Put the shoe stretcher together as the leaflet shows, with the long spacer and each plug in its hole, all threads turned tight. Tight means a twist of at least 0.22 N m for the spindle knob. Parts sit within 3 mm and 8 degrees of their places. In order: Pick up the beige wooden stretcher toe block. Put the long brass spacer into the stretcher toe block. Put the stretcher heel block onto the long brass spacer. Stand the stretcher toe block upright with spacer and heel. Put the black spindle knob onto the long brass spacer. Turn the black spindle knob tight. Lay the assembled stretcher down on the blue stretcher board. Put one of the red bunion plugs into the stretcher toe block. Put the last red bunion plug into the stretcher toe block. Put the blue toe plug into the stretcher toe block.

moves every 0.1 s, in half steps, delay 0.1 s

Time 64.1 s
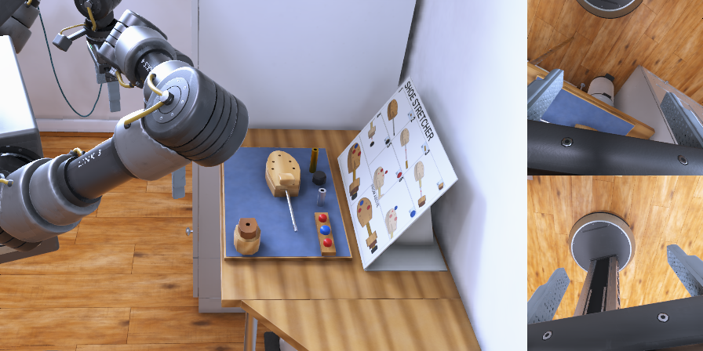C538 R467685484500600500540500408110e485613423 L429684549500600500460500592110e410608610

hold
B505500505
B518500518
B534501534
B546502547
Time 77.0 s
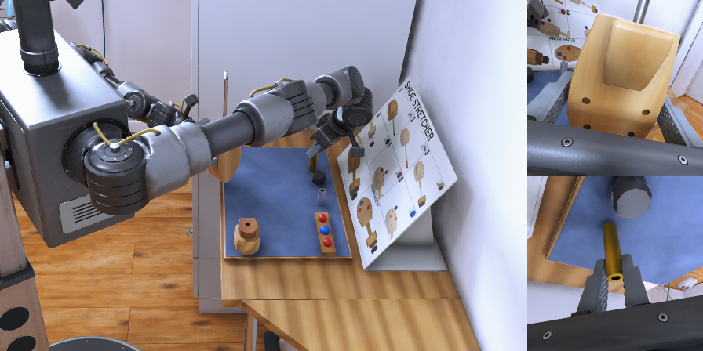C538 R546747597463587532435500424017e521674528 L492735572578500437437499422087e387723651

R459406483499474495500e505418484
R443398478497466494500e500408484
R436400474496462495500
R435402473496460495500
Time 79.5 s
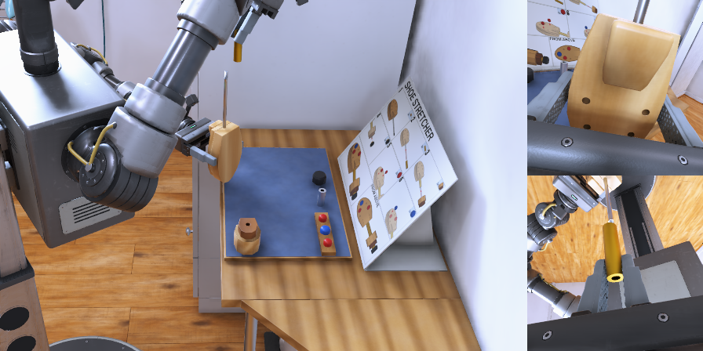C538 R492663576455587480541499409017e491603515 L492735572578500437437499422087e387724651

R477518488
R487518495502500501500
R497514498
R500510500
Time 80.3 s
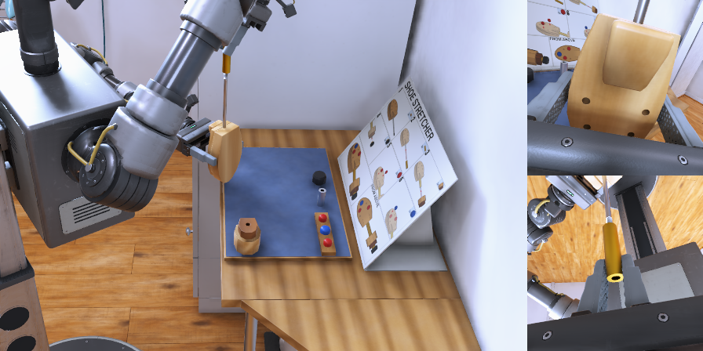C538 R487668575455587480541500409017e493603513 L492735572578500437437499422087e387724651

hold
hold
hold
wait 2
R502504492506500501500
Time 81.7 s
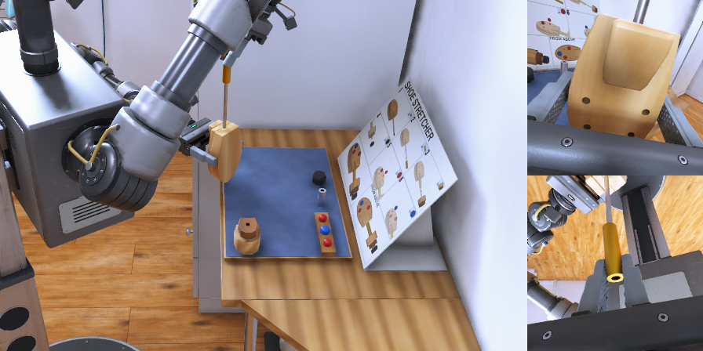C538 R488674573454587484541505409017e498604510 L492735572578500437437499422087e387723651

hold
hold
hold
R496518502495500497500
R495542509490500497500
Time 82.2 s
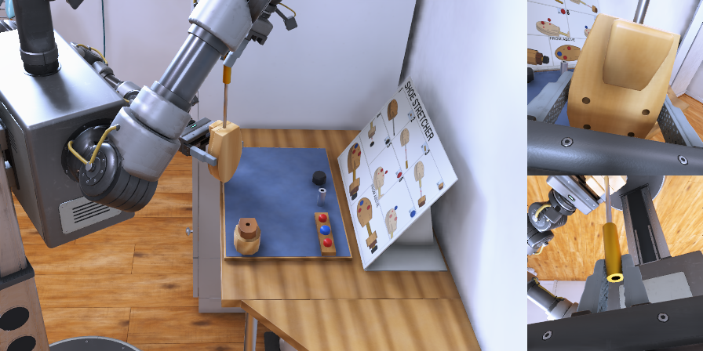C538 R488674573454587484541505409017e498604510 L492735572578500437437499422087e387723651

R495568509
R497584505497500498500
R500592500
R499590497
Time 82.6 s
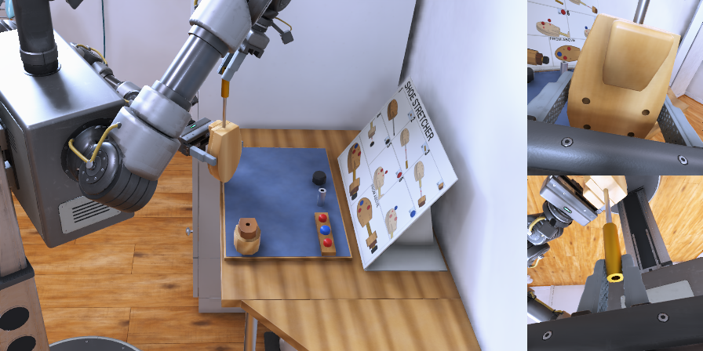C538 R487688575455587480541500409016e499610517 L492735572578500437437499422088e387724651

R499578497
R498562499
R500540500
R500524500
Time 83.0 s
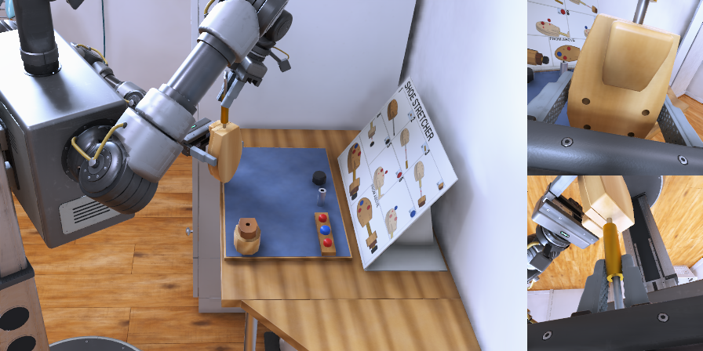C538 R487702574455587480541500409016e502615520 L492735572578500437437499422088e387724651

R500510500
hold
hold
R498502499502500501524
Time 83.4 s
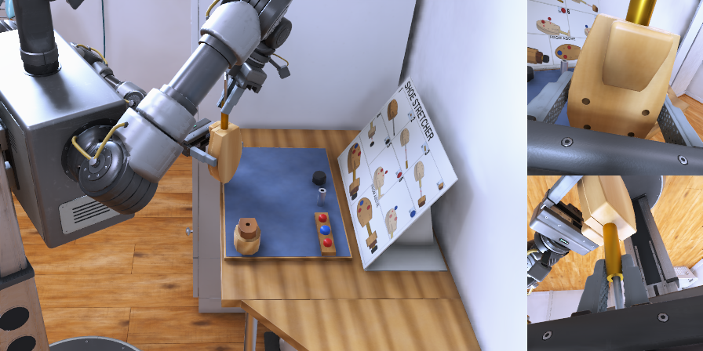C538 R487705575456587480541500409016e503616521 L492735572578501437437498422087e387724651

hold
hold
hold
hold
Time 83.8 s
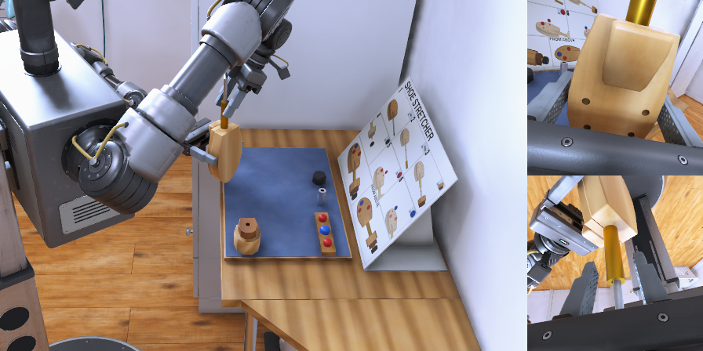C538 R487706574455587480541500409040e503617521 L492734572578500437437499422087e387724651

hold
R502496501
R515484506
R530468513
R544456517
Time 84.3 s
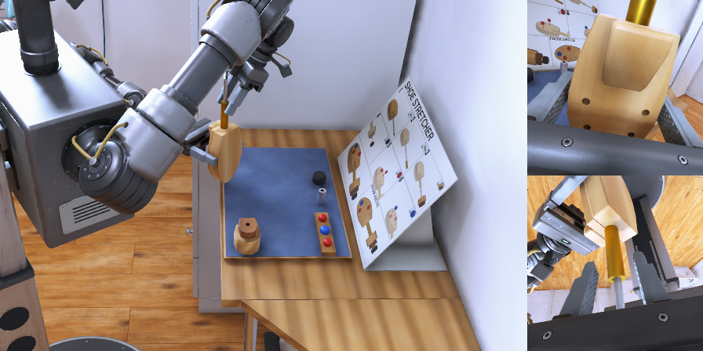C538 R490703576455587480541500409040e503616521 L492735572578500437437499422087e387724651

R552454514499500497500
R551472493500502493500
R544498465502506489500
R540524436502510485500
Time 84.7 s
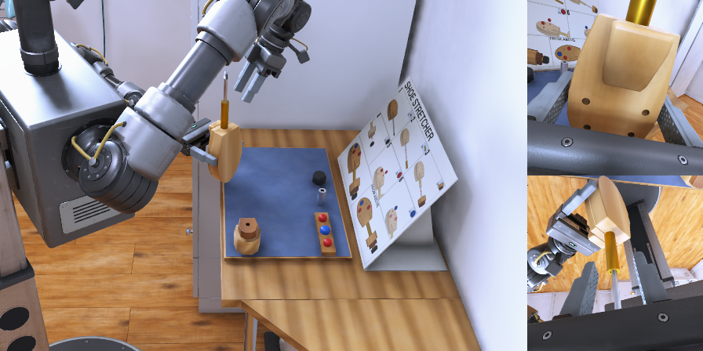C538 R500697575458589481539499408040e502614519 L492735572578500437437499422087e387724651

R540540417502512480540e518468441
R535552409503514479500e527474435
R528558410504514477500e542488429
R520566412504514477500e554506428
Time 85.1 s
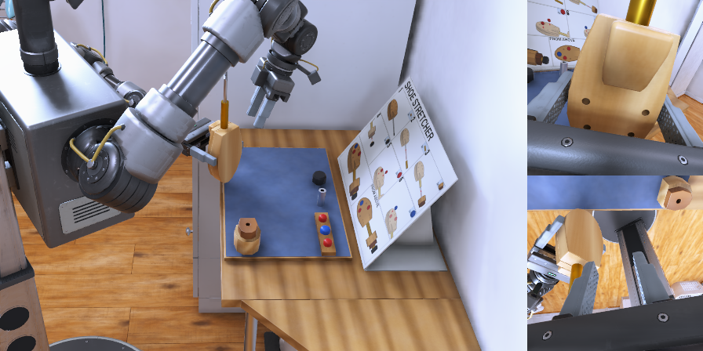C538 R507707558469594487530497405054e507609507 L492735572578500437437499422087e387723651

R510568416504514477500e566524428
R502574418503514479500e571542431
R496578421505514480500e573556436
R492580423505514480500e573570443
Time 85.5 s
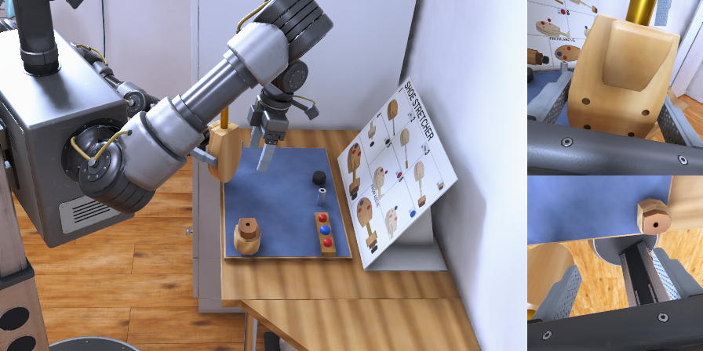C538 R508722541483598493520496402080e521617493 L492735572578500437437499422087e387724651

R490578427507514481500e570580448
R491576429507512481500e559582458
R490570434507512481500e546572469
R491554448506510485500e531558479
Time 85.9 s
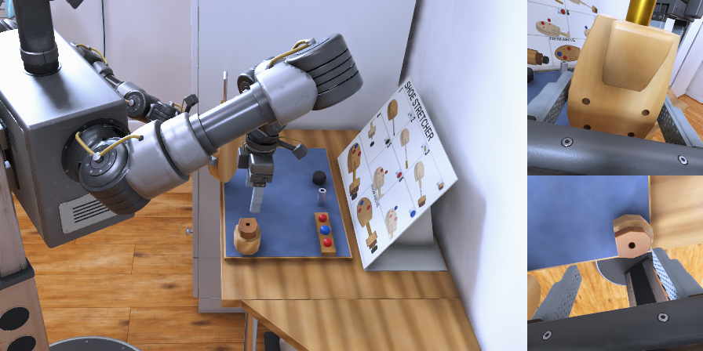C538 R507736529494600498512498401080e531629485 L492735572578500437437499422087e387723651

R494538464503508490500e521542489
R497520482
hold
hold
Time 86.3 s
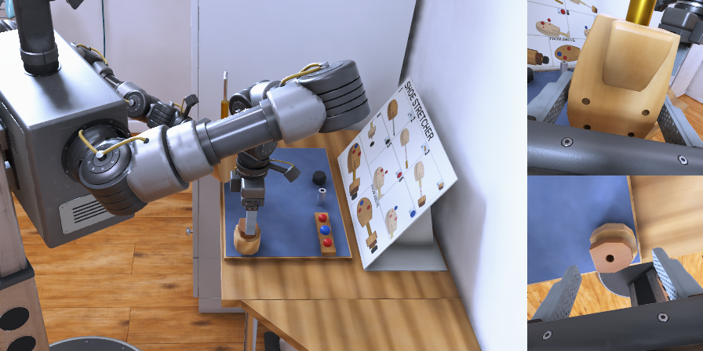C538 R506742522500600500507500400080e536638482 L492735572578500437437499422087e387723651

hold
R498518499501498498500
R496540500
R496556500
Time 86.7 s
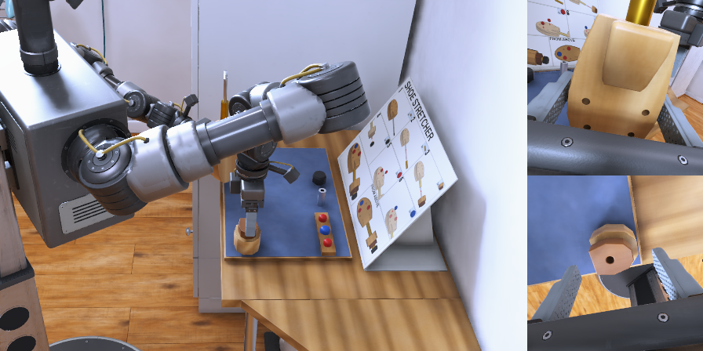C538 R506745522500600500508500400080e536639483 L492735572578500437437499422087e387723651

R499558502
R500548500
R498536499
R498518499e506526501
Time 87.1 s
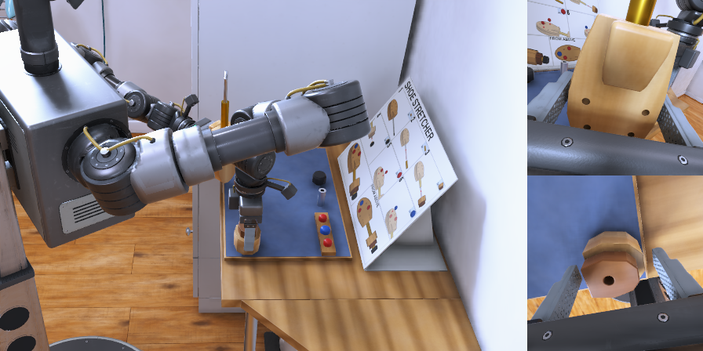C538 R505756523500600500508500400080e539650487 L492735572578500437437499422087e387723651

hold
hold
R499500497500500500460
R498500499500500500460
R500500500500500500460
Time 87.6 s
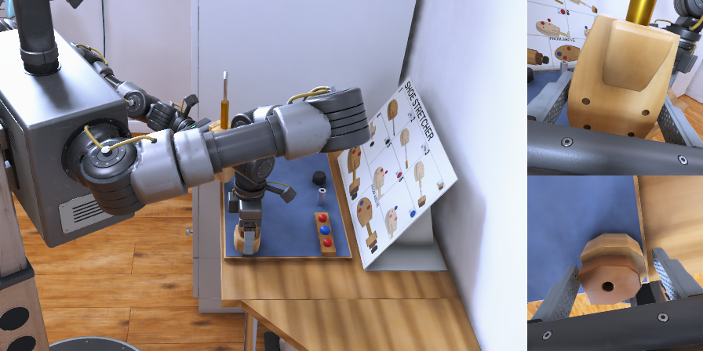C538 R505757522500600500508500400080e540652487 L492735572578500437437499422087e387723651

hold
R500500500500500500460
R498498499500500500490
R498498499500500500490
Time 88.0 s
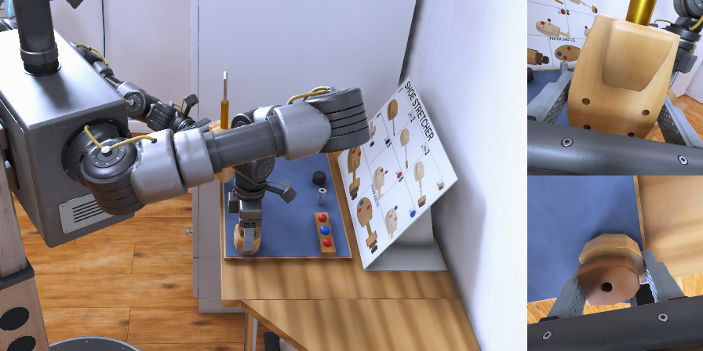C538 R505757523500600500508500400058e540652487 L492735572578500437437499422087e387723651

R498500499500500500490
R500500500
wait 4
R499474502500502500500
R497448505500508500500
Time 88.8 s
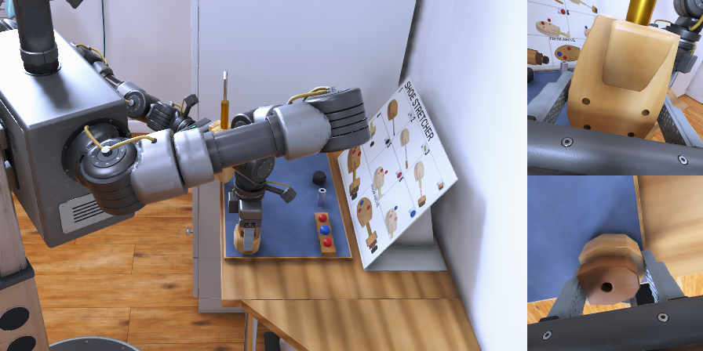C538 R505757523500600500508500400058e540652487 L492735572578500437437499422087e387723651

R490418517500528500500
R482402531500550500500
R478394545500568500500e459406515
R475394550500576500500e453408516
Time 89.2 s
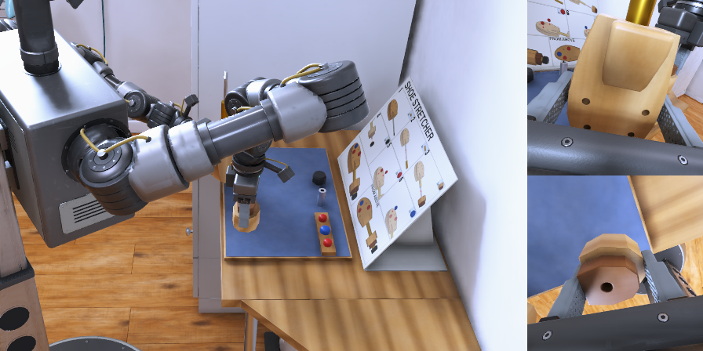C538 R503738528500600500478500403058e534635487 L492735572578500437437499422087e387723651

R474394552500580500500e450414514
R474394552500580500500e452422511
R476394553500580500500e451428508
R475396550500578500500e452436506
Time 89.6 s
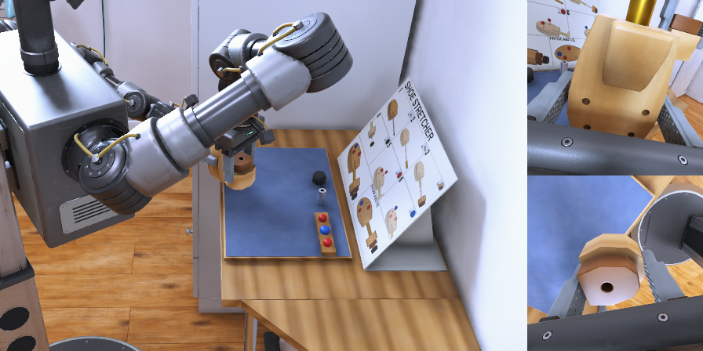C538 R498719537500600500435500424058e527622489 L492735572578500437437499422087e387724651

R475396550500580500500e449440507
R475396550502580501500e448444509
R476396553502580501500
R474396552500578500500
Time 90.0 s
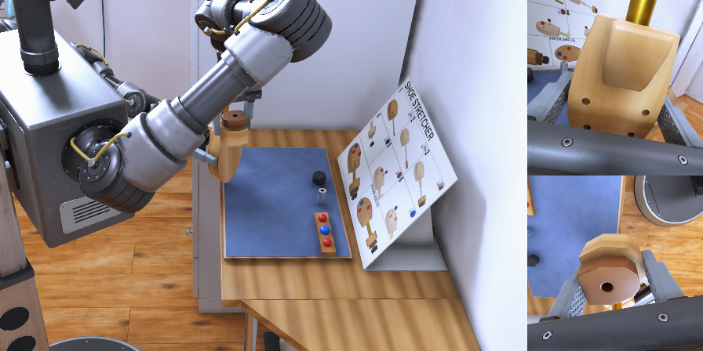C538 R493698548500600500405500470058e516610491 L492735572578500437437499422087e387724651

R475396555500580500500
R472398555500582500500
R470408559500580500500e428462536
R468420562500578500500e415460542
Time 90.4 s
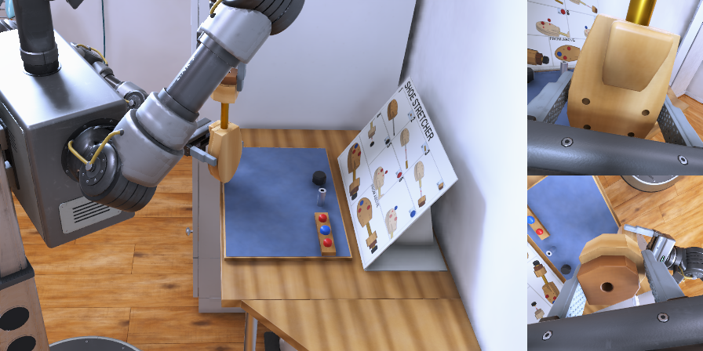C538 R488677559500600500403500526058e505601495 L492735572578500437437499422087e387723651

R473446558500564500500e430474544
R477470547500546500500
R489490526500524500500
R498498508
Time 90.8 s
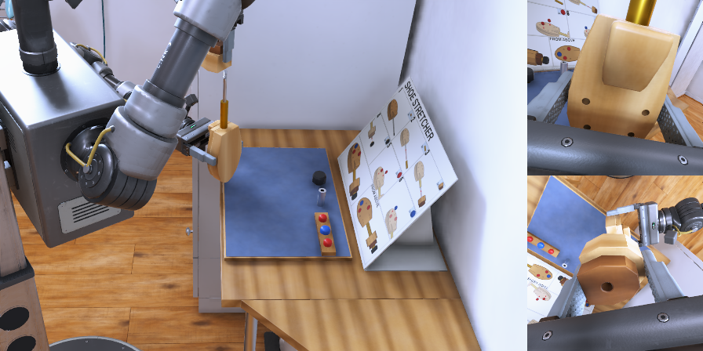C538 R482667569500600500421500562058e492596504 L492734572578500437437499422087e387723651

hold
R499498497
R498498499500500500500
hold
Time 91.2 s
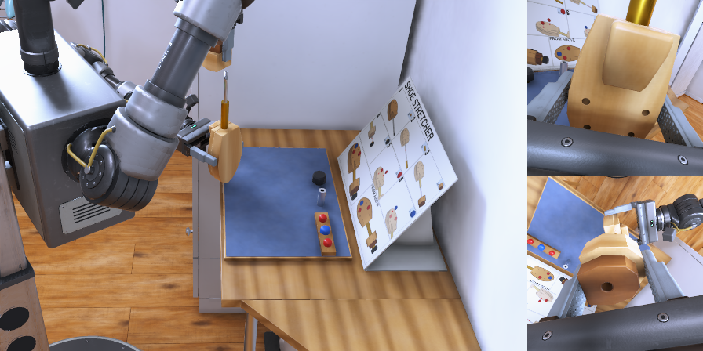C538 R483667570499600500422499563058e491596505 L492735572578500437437499422087e387723651

R506504510
R519512527497500498500
R525520536495500497500
R522526534
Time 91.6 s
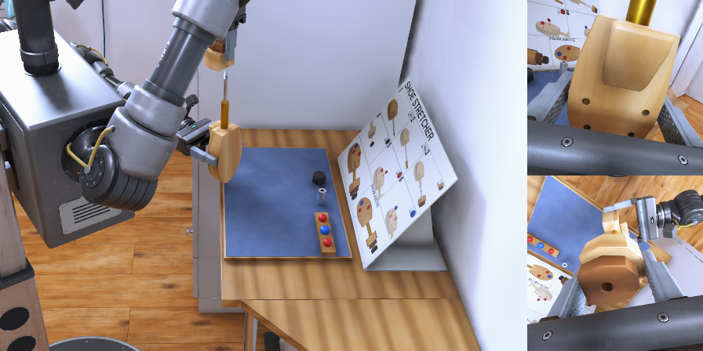C538 R485669573500600499422501563058e490597507 L492735572578500437437499422087e387723651

R513526522
R508518507499500497500
R504510498
R499508497500500500500
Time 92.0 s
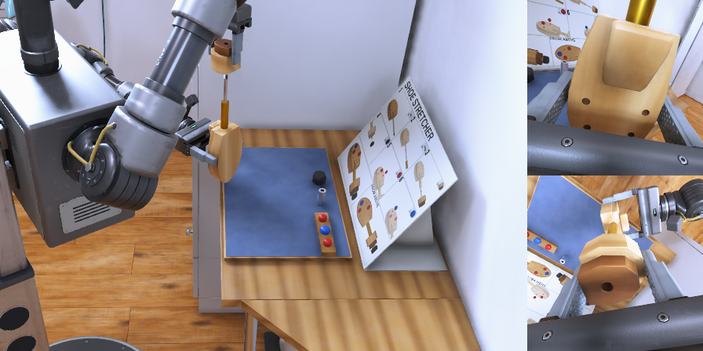C538 R488674577501600497422503563058e489600513 L492735572578500437437499422087e387723651

R496510500
R497512501
R501510498
hold
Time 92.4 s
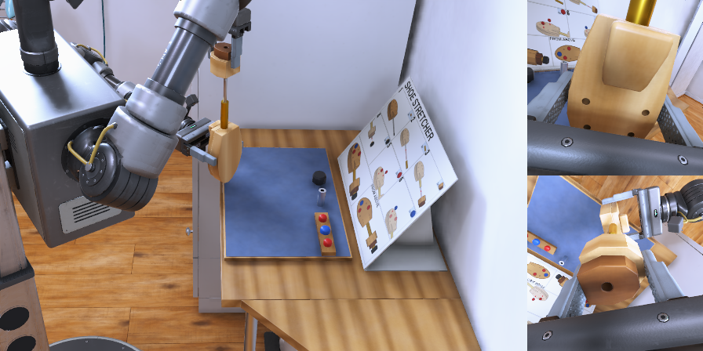C538 R488676577501600497422503563058e490601514 L492735572578500437437499422087e387723651

hold
R498498499
hold
hold
R494504499501500494500
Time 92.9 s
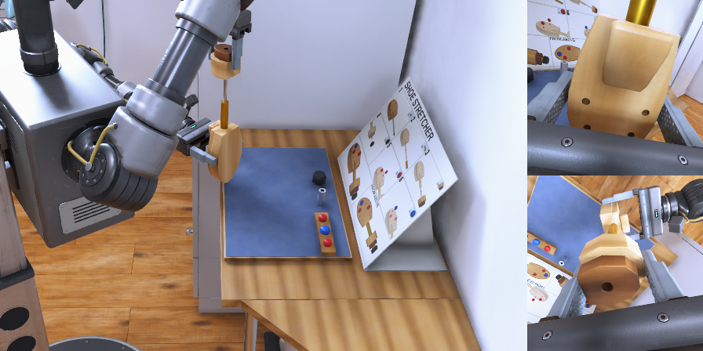C538 R488676577501600497422503563058e491601514 L492735572578500437437499422087e387723651

R490508497502500489500
R490512497
R494514499
R500516500
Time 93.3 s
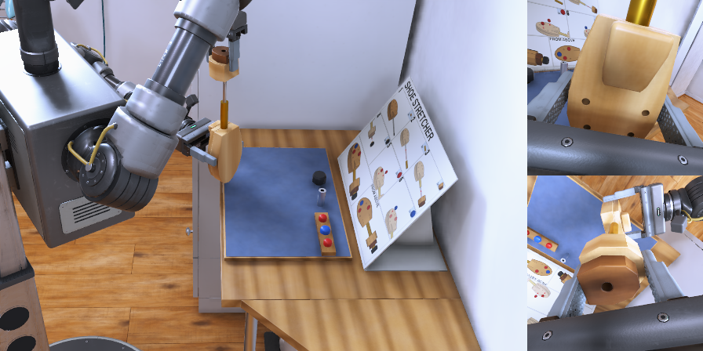C538 R486678577506600498422506563058e490602514 L492735572578500437437499422088e387723651

R501516498500500500500
R501510498
hold
hold
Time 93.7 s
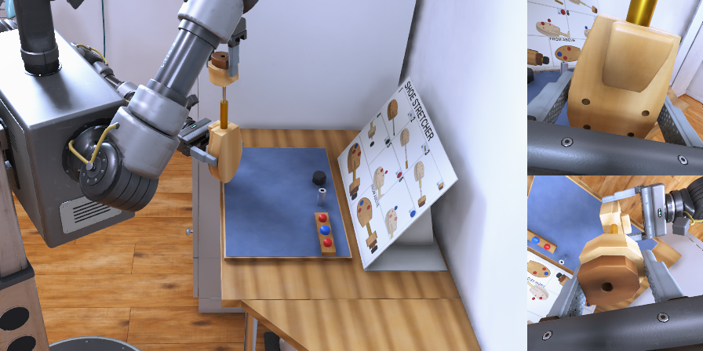C538 R487681577506600498422506563058e492603515 L492735572578500437437499422087e387723651

hold
hold
R504514498500500504500
R505530499498500508500
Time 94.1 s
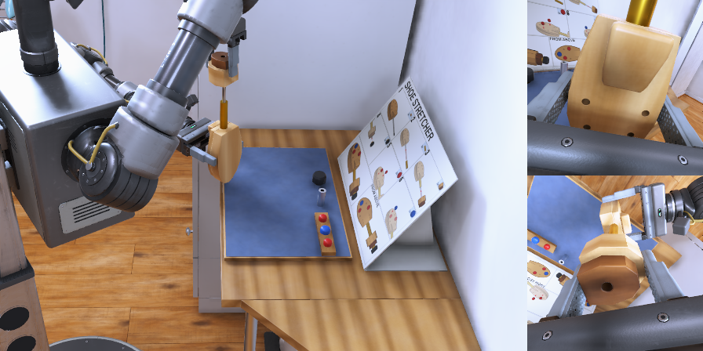C538 R486681577506600498422506563058e492603515 L492735572578500437437499422087e387723651

R506546497498500508500
R505552499500500504500
R501546498
R498534499
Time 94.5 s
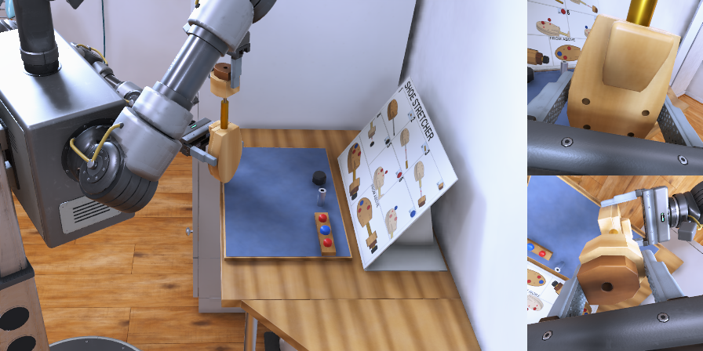C538 R488691577501600497422503563058e499609517 L493735572578500437437498422087e387723651

R498520499
R499514497
hold
hold
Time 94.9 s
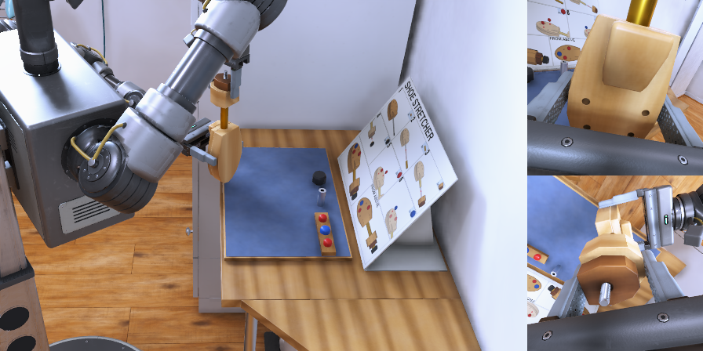C538 R488695576501600497422503563058e500611517 L492735572578500437437498422087e387723651

R498502499
hold
hold
R500502500500500500518
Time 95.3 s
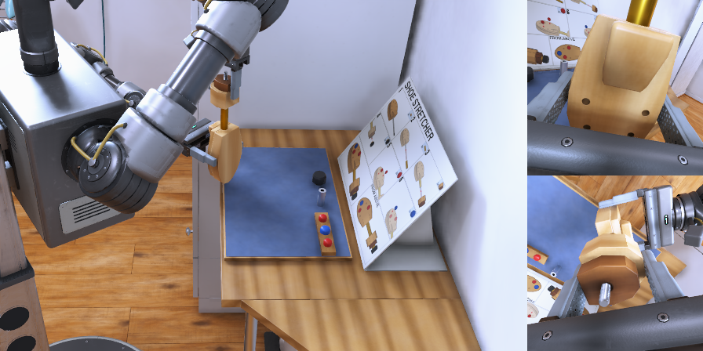C538 R488695576501600497422503563058e500611517 L492735572578500437437499422087e387724651

hold
hold
hold
hold
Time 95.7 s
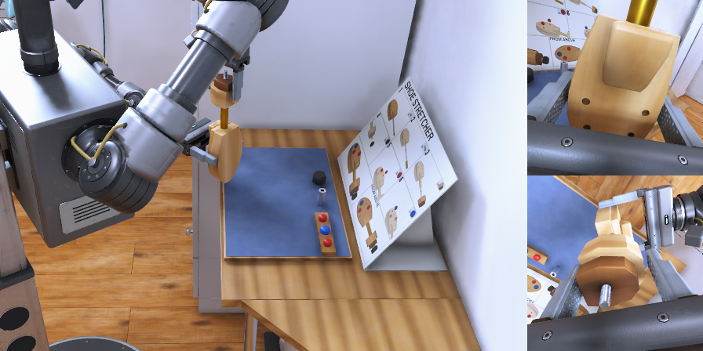C538 R488695576501600497422503563075e501611517 L492734572578500437437499422087e387723651

hold
R498486499
R498462499
R500432500
R499410502e450452482
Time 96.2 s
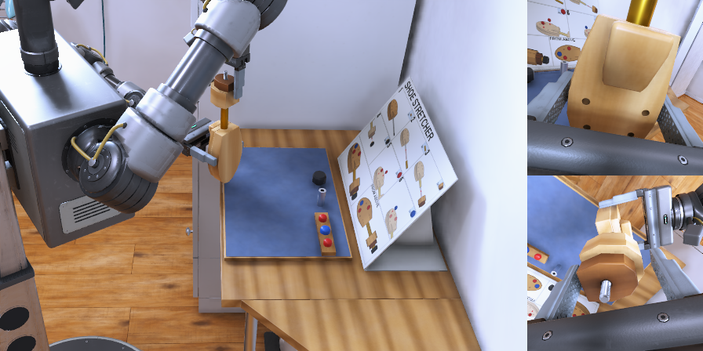C538 R488691576501600497422503563076e498608516 L493735572578500437437499422087e387723651

R514418504500504500500
R541454506500510500500
R568504507500518500500
R585550509500522500500
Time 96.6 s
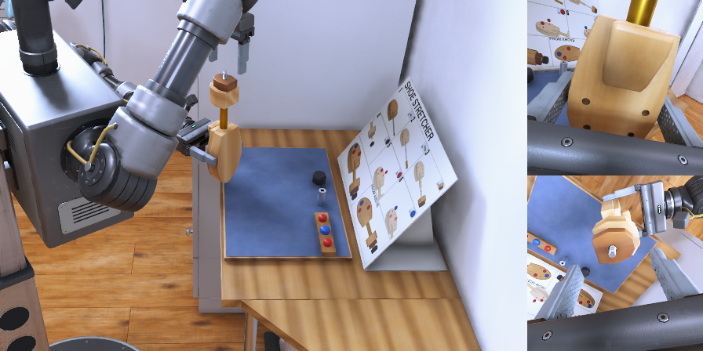C538 R491678577501600497424503565076e492603514 L492734572578500437437499422087e387724651

R588578508502524501482
R582590507503524499500
R573594506501524498500
R569596506501524498500
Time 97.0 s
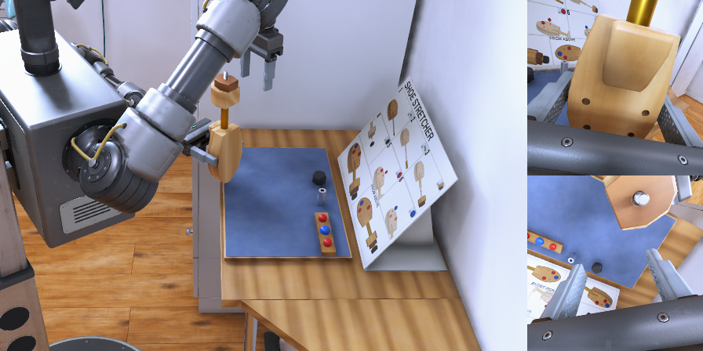C538 R508691579500600498435502576061e502612517 L493735572578500437437499422087e387724651

R569596508503524499500
R570596507503524499500
R571596505501524498500
R569596506501524498500
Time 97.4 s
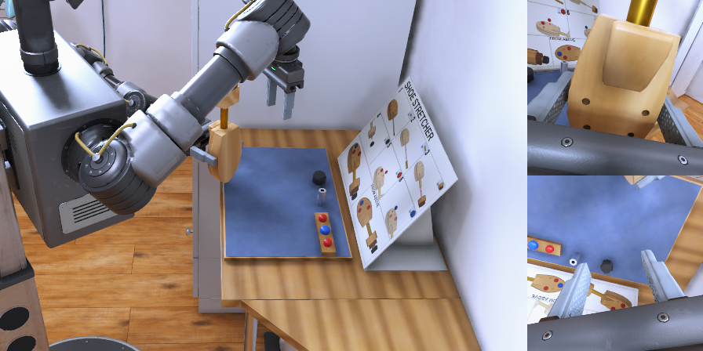C538 R522710581500600498449501586058e512626520 L492735572578500437437499422087e387724651

R569598508503524499500
R569598508503524499500
R569594508503524499500
R569592506501524498500
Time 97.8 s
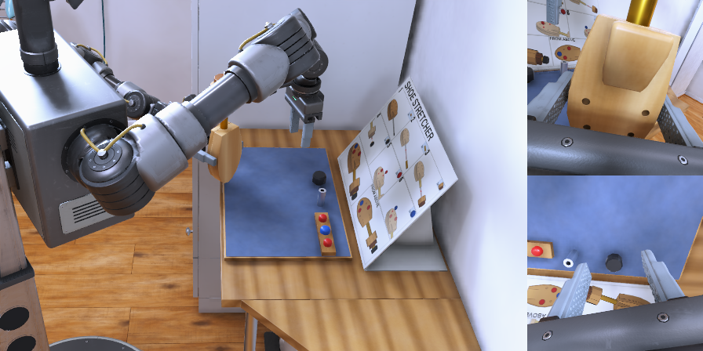C538 R538733582500600499466501594058e518646526 L492735572578500437437499422087e387724651

R560580505501520498500
R544560505501514498500e497576524
R526536504503510499500e496552514
R511516502e499530506
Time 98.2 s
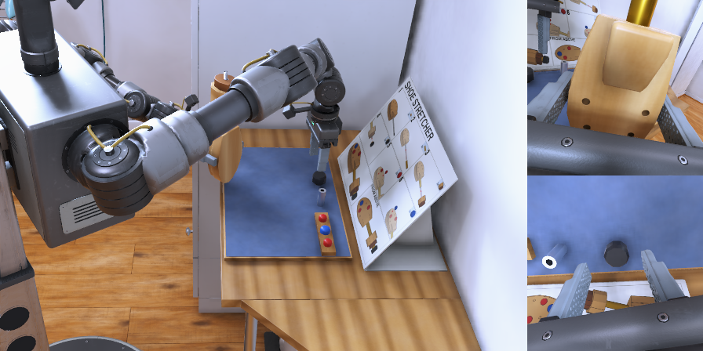C538 R548746583500600499478500598058e518659530 L492735572578500437437499422087e387724651

Re500504500
hold
hold
R500514500500492500500
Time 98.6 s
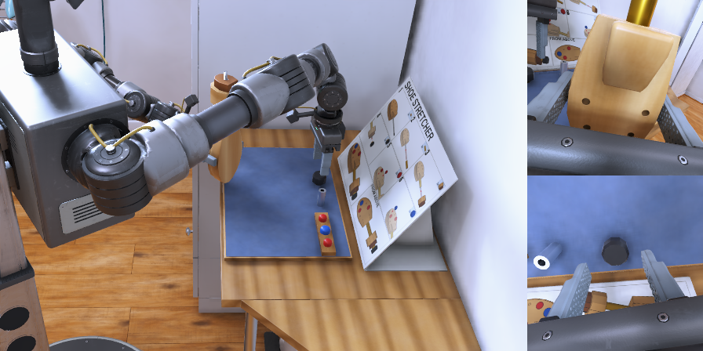C538 R550749583500600500480500598058e518662531 L492735572578500437437499422087e387724651

R502530501500484500500
R500544500498484499500e497540512
R500546500500488500500e493544508
R501540498500494500500
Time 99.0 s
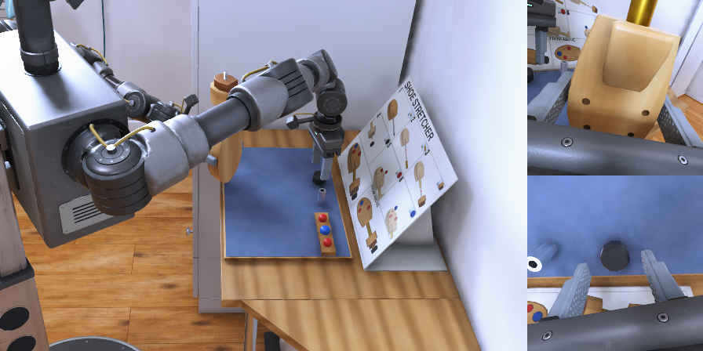C538 R550754584500600500472500596058e518666532 L492735572578500437437499422087e387724651

R501526498
hold
R500502500
R500500500
